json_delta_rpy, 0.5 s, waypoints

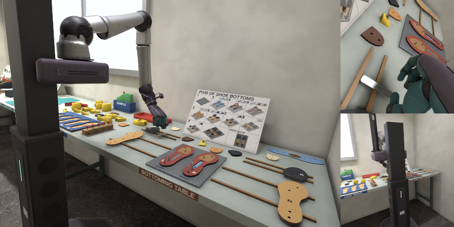R 453 -109 50, 0 -1 -100, -8 -100 1, 13, tips 18 27 107, 17 67 108, 7 43 74, -10 40 66, -22 39 60. Base. Camera -324 -771 378, 77 59 -23, 62 -78 7

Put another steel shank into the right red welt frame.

{"arm": {"position": {"x": 32.5, "y": -3.4, "z": -21.8}, "rotation": {"roll": 0.1, "pitch": -0.2, "yaw": 0.1}, "thumb": {"thumb_x": 0.0, "thumb_y": -0.3, "thumb_z": 0.9}, "middle": {"middle_x": 0.1, "middle_y": 0.1, "middle_z": -0.6}, "ring": {"ring_x": 0.1, "ring_y": 0.2, "ring_z": -0.4}, "little": {"little_x": 0.2, "little_y": 0.0, "little_z": 0.1}}}
